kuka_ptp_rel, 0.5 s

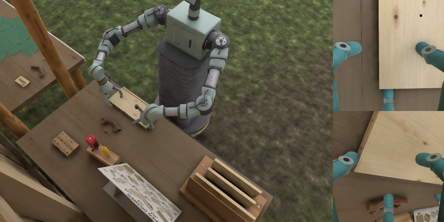R joints 60 41 -65 77 -118 91 92, 556 -219 806, 0 41 -91, 0 91 41, 92, tips 0 -56 147, 46 26 147, -46 26 147. L joints 74 25 -92 79 -106 69 -119, 555 41 805, 0 -41 -91, -86 -46 21, 94, tips 0 53 147, 46 -27 147, -50 -29 146. Torso joints 357. Base. Camera 1043 601 2141, -41 -31 -86, -63 78 2

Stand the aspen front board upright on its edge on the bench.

R: PTP_REL {A1 5.59, A2 1.85, A3 -0.10, A4 4.14, A5 0.63, A6 5.66, A7 1.98}
R: GRIP(76.9)
R: SET_thumb({thumb_x 0.0, thumb_y 2.7, thumb_z -0.1})
L: PTP_REL {A1 5.75, A2 1.56, A3 0.77, A4 4.30, A5 1.41, A6 4.64, A7 1.85}
L: GRIP(78.1)
L: SET_middle({middle_x 4.4, middle_y 2.8, middle_z -0.7})
